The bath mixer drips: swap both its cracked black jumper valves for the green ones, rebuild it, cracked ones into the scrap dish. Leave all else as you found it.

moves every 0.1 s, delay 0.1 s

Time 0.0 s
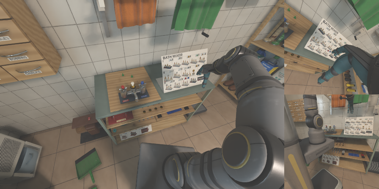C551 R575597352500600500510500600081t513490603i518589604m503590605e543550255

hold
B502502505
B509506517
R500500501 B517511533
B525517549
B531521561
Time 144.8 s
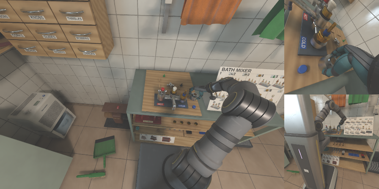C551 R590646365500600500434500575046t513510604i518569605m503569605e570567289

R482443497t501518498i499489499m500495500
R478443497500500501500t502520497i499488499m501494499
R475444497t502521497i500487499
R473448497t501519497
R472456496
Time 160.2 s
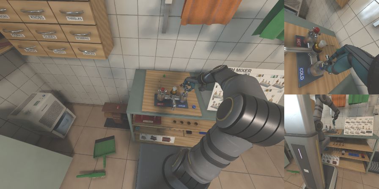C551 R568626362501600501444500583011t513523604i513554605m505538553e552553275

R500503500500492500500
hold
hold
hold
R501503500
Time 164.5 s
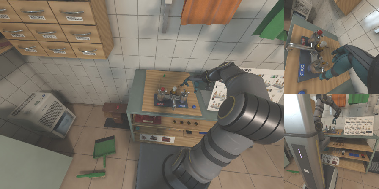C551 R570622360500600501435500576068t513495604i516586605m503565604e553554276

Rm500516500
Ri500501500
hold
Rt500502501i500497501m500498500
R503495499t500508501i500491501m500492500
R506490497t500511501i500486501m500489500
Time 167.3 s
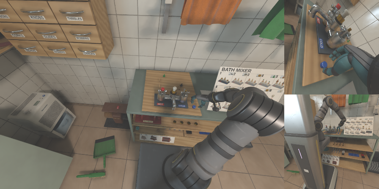C551 R589652349500600500434500575038t513514604i518565605m503565605e567561282

R500514501
R500512500
R500510500
hold
hold
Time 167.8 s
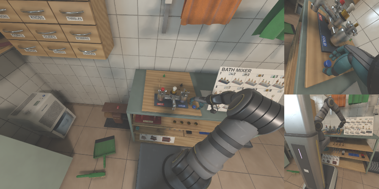C551 R589658349500600500434500575038t513514604i518565605m503565605e569563284

hold
Rt500503500i500498500m500497500
R500500500500501500500t500508500i500492500m500492500
R500500500500500500500t500512500i500489500m500488500
Rt500511500i500489500m500488500
Rt500502500i500498500m500499500
Rt501509497i500495498m500498498
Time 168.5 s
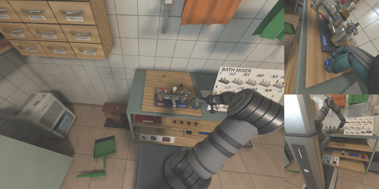C551 R589658349500600500434500575018t513524605i518555605m503554605e569563284

Rt502519493i499489496m500495497
Rt502525490i499485495m500492497
Rt501515494i499490497m501494498
Rt501514495
Rm501493498
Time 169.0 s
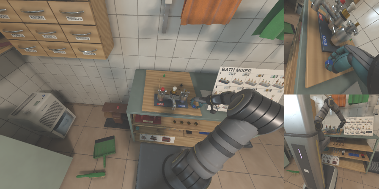C551 R589658349500600500434500575013t514528603i518553605m503554605e569563284

R500498501
R500493501
R500486501500501500500
R499475501500502500500
R497464501499503501500
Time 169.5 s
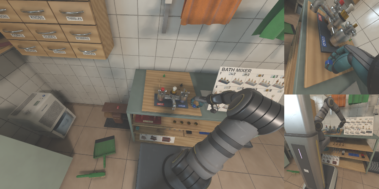C551 R589656350500600500434500576014t514527603i517553605m504554605e568563283

R493452504500504501500
R489445507500505500500
R482443511500505500500
R475445515500505500500t500517494i500488496m500493497
R468454519500504501500t500519492i500487495m500492496
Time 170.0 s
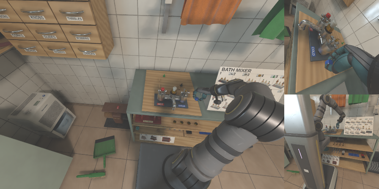C551 R585635352500600500439500580014t514527603i517553605m504554605e559556277

R464464521500504500500t500517494i499488496m500492497
R465480520500504500500t500514495i499491497m501494497
R470493518500503500500t501514495
R481505512500502501500m501494498
R492511506
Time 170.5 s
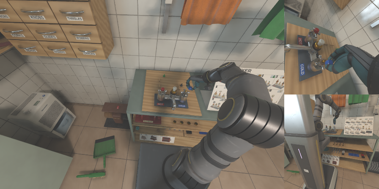C551 R571621360501600500445500583013t513527604i518553604m503554605e551553274

R498510501
hold
hold
R501500500
hold
hold
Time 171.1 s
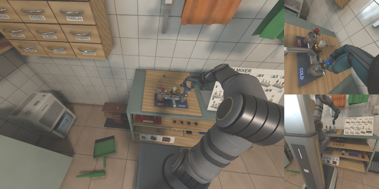C551 R569624362500600500445500584014t513527604i518553604m504554605e551553275

hold
R500502500502500499500
R500504499504500498500
R500505498506496498500
R501505498506492499500
R501504499504487499500
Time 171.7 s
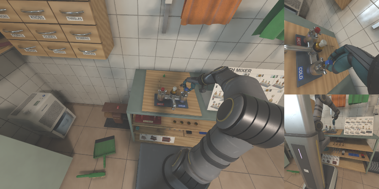C551 R569626361502600505443497582014t513527604i518553604m504554605e551553274

R501504500502484500500
R501504500500483500500
R501504500500485500500
R501502500500490500500
R500501500
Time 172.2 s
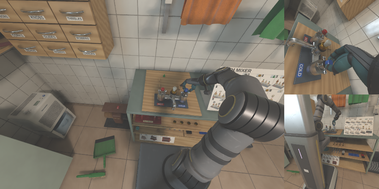C551 R569627361501600508426495567014t513527604i518553604m504554605e555555277

hold
hold
R500503500
R501506500
R501508500
R500507500
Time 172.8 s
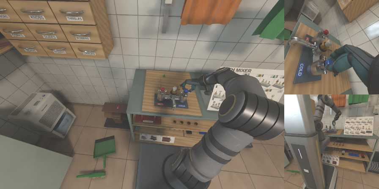C551 R569629361500600508424495565014t513527604i518553604m504554605e556555278

R500506500t502515495i499490497m500492497
R500507501t502518493i499489496
R501506501t503520492i499487495m500491496
R501505501t503521491i500487495
R501502501
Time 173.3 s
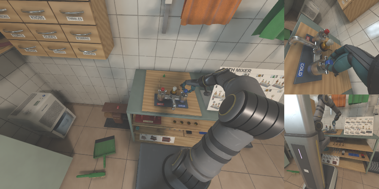C550 R569630361500600509424494565012t514528603i518552604m503553604e556555279

R501499500t502521492
R501496500
R501494500
Rt500514495i498492497m501493497
Rt500516494i498490497
Rt501519493i499488496m501491497
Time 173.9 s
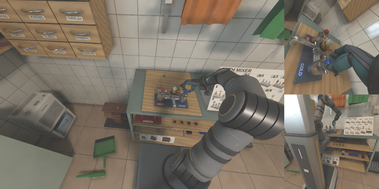C551 R569629361500600508424495565013t514527604i518553604m503553605e556555278

Rt501522491i499486495m500490496
hold
Rt501517494i499490496m500493497
R500498500t500506498i500497499m501498499
R501499500t500499500i500501500m501501500
R500500500t500499500i500501500m501502500
Rt500499500i500502500m500502500
R500500500t500498500i500502500m500502500
Rt500493500i500506500m500505500
Rt500492500i500507500m500505500
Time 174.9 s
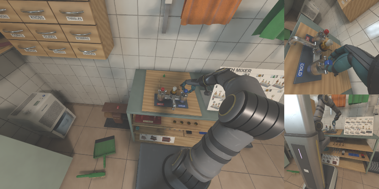C551 R569629361500600508424495565020t513524604i518556605m503557605e556555278

Rt499494500i500504500
Rm500502500
R500499500t499498500i499502500m500502500
R500495500t500497500i499503500m500503500
R499489500m500503500
R494480501499501500500
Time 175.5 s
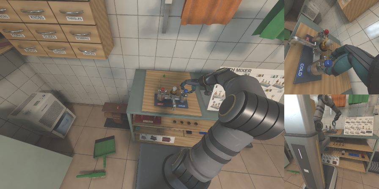C551 R569628361500600508424495565034t513516604i518563605m503563605e555555278

R486473502498501500500
R473471504498501500500
R460474505497501500500
R450482507497501500500
R445490507497502501500
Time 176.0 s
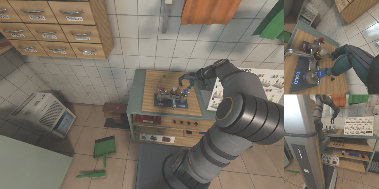C551 R560618362501600506425497566037t513515604i517564605m503565605e550553275

R445499506497502501500
R447505506
R456511505498501500500
R466515504498501500500
R480516503
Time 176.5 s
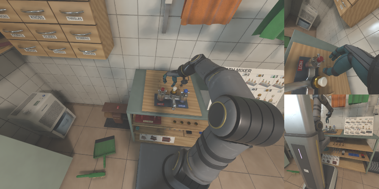C551 R537617365500600502427499568037t513515604i517564605m503565605e545552274

R490514501
R498509501
hold
hold
hold
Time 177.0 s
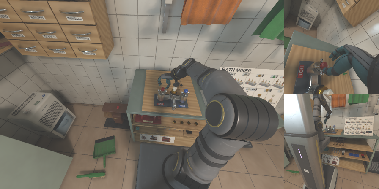C551 R531623365500600500427500569037t513515604i517564605m503565605e545552275

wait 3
R501504500
R501509500
R501513500
R501514500
R501512500
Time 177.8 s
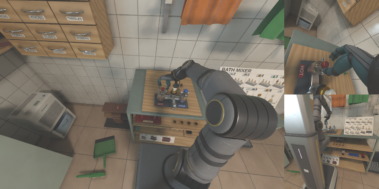C551 R531625365500600500427500569037t513515604i517564605m503565605e545553276

R500509500
R500505500
hold
hold
hold
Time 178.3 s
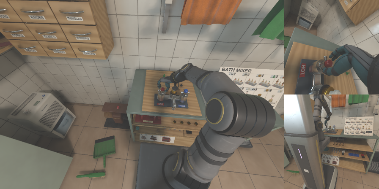C551 R531629365500600500427500569037t513515604i517564605m503565605e546553277

Rt500506500i500495500m500494499
R501500501t500512500i500490500m500488499
Rt500512500i500489500m500488500
R501500501500499500500t500510500i500490500m500490500
Rt500504499i500498500m500500499
R500500500t501513495i500494497m500499498
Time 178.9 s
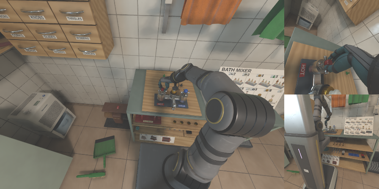C551 R532629366500600500427500568016t513524605i518554606m503552605e546553278

Rt502522490i499488494m500496497
Rt503523490i499487494
Rt503523491i499485495m501493498
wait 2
R500492501t503517495i500489497m500496499
R499486501t503517494
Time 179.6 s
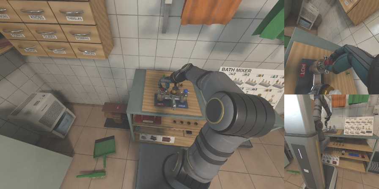C551 R532629365500600500427500568014t512526604i517553605m504552604e546553278

R498479505t503520493i500487496m500495498
R495481511t502517494i500489496m500496498
R489488525499499500500t502515495
R482499538499498500500
R476512549500497501500
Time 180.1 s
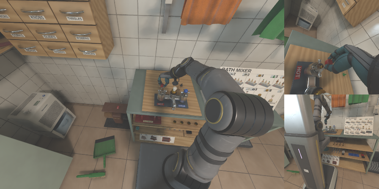C550 R530622369500600500427500568014t513527604i518554605m503552604e546553279

R474522553t502518493i499487495
R475532552501497500500t502521492i499486495m500495498
R477539548501497500500t503523491i500484494m501494498
R480545541501497500500
R484547533501498500500
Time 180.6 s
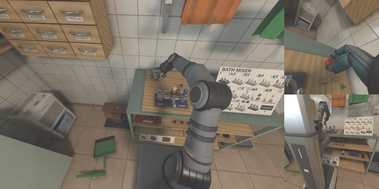C551 R519632391500600499423501564013t513527604i518553605m503552604e547567301

R489546523501498500500
R493543516501498500500
R496537509
R498530504501499500500
R500522501
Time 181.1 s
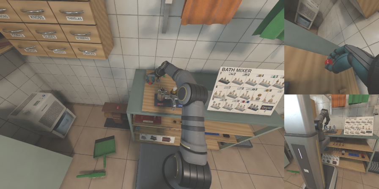C551 R514652402500600499421501562013t513527604i519553605m504552605e545583314

R501515500
R501509500
R500503500
hold
hold
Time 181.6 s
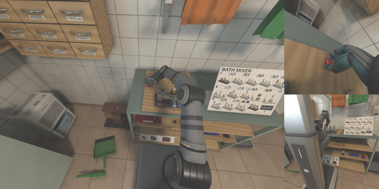C551 R514659402500600500421500561013t513527604i519553605m504552605e546586315

Rt502512496i498492497m500497498
Rt500501500i500499500m500499500
Rt500499500i500501500m500501500
Rt500499500i501501500m500502500
Rt500499500i500502500m500503500
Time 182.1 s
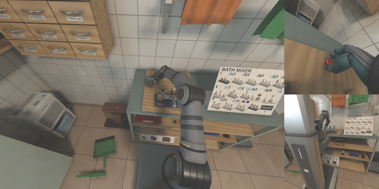C551 R513659402500600500421500561017t513525604i519555605m504553605e545586315

Rt500498500i500503500m500503500
Rt500492500i500508500m500506500
Rt500490500i499509500m500506500
Rt500491500i498508500
Ri498505500
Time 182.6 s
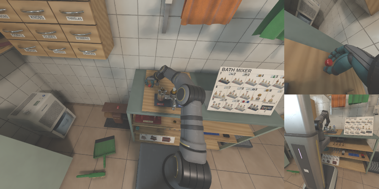C551 R514659402500600500421500561031t513517604i519563605m504560605e545586315

Rt499500500
Rt500502500i499502500
hold
Ri500500501
Rt500505500i500498500m499499500
Rt501513498i500492499m500497499
R501497500t502520495i500486497m500493498
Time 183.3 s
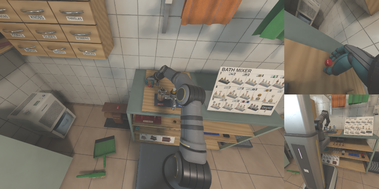C551 R513659402500600500421500561031t513519604i517565605m504561605e546586315

R501491500t500496500i501498500m500501500
R502481498500502500500t499489502m500504501
R503471495500503500500t499487502i501504501
R503471494500504500500t499494501i500502501m500502501
R502481495t500499500
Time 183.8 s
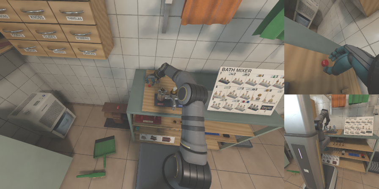C551 R514652401500600500423500563032t513517604i518561605m504562605e545582314

R501492498
hold
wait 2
Rt500499500i500501500m500499500
Rt500494501i499508501m500493497
Rt500484501i497517500m500482483
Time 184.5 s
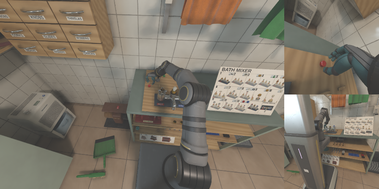C551 R514649400500600500424500564033t513516604i518563606m504561605e545579312

Rt500478500i496520499m501477467
Rt500480498i496518497m502484463
Rt500487498i497511498m501494477
hold
Rm500500497
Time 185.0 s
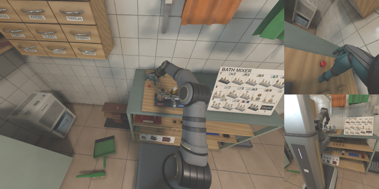C551 R514649400500600500424500564058t512491604i513588604m505537565e545579312

hold
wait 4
R501494499t500508501i500492501
R502486498500501501500t500513501i500487501
R504474494500503501500t500515501i500486501
R506465488500504500500t500507500i500496500
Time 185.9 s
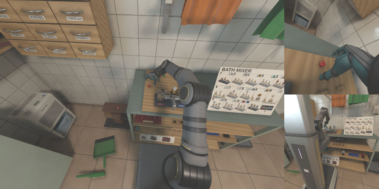C551 R515646400500600500424500565045t513500605i512578605m505537563e545578311

R511459477500506500500t500508500i500492500m500499499
R517456468500506500500t500502500i500498500
R522459459499507500500t500506500i500494500m500500499
R524464453499507500500t501517498i501485499m500500498
R525473449499507500500t500501500i500497500m500500501
